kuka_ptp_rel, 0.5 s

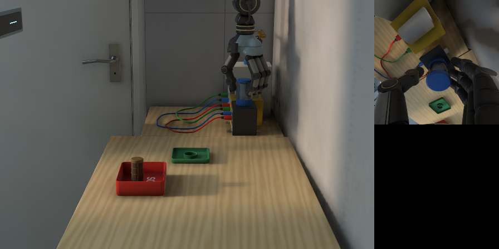R joints -23 69 -12 57 13 56 43, 902 262 152, 0 0 -100, 85 -53 0, 60, tips 0 -43 176, 30 41 178, 0 41 178, -30 40 178. Torso joints 712. Base. Camera 953 -1756 585, -11 96 -27, 99 12 0

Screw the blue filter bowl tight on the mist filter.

PTP_REL {A1 4.66, A2 -0.47, A3 10.17, A4 0.09, A5 -11.34, A6 -0.59, A7 -44.11}
GRIP(59.9)
